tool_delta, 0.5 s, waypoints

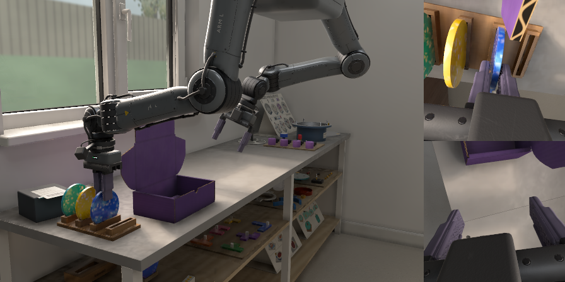R 56 244 1409, -43 89 -11, -82 -34 46, 94. L -290 333 1080, 0 100 0, 86 0 -50, 15. Base. Camera 430, 0 17 99, 100 0 0

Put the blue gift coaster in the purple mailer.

R500500500 L501502474501500500485 B500500500
